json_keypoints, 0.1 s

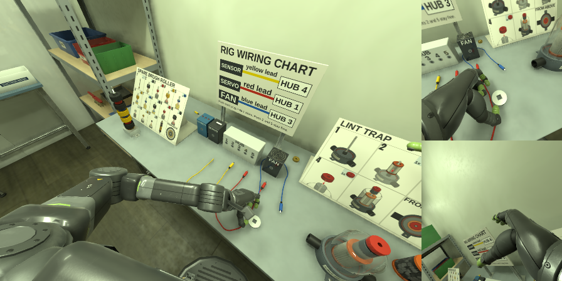R 410 -299 438, 46 89 0, 82 -42 39, 96, tips 15 -12 123, 21 106 124, 4 106 125, -13 107 122, -28 104 102. L 309 -55 38, -19 -42 -88, -92 38 2, 35, tips 15 -13 111, 15 -81 112, 7 -44 75, -10 -40 66, -22 -39 60. Base. Head 17 46. Camera 68 22 631, 67 21 -72, 30 -95 0
{"right": {"points": [355.4, -405.8, 437.9, 363.0, -274.7, 415.0, 457.9, -323.6, 460.4], "thumb": [15.0, -12.0, 123.1], "index": [21.1, 105.6, 124.2], "middle": [4.0, 106.2, 125.3], "ring": [-12.5, 106.7, 121.6], "little": [-28.1, 104.4, 102.2]}, "left": {"points": [332.2, -3.8, 144.1, 283.8, -44.3, 38.4, 334.3, -65.1, 37.4], "thumb": [15.4, -12.5, 110.6], "index": [15.3, -80.7, 111.5], "middle": [6.5, -43.6, 74.5], "ring": [-9.7, -40.0, 66.3], "little": [-21.7, -39.0, 59.6]}, "base": [0.0, 0.0, 0.000], "head": [0.301, 0.798]}

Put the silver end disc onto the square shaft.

{"right": {"points": [355.5, -406.1, 437.8, 363.0, -275.0, 414.7, 457.9, -323.8, 460.3], "thumb": [14.9, -11.9, 123.1]}, "left": {"points": [325.9, -22.8, 123.2, 278.1, -63.0, 17.1, 328.2, -84.8, 16.9], "thumb": [15.4, -12.4, 110.6], "index": [15.1, -80.9, 111.6], "middle": [6.6, -43.6, 74.6], "ring": [-9.7, -40.2, 66.4], "little": [-21.5, -39.1, 59.6]}, "base": [0.0, -0.2, 0.000]}
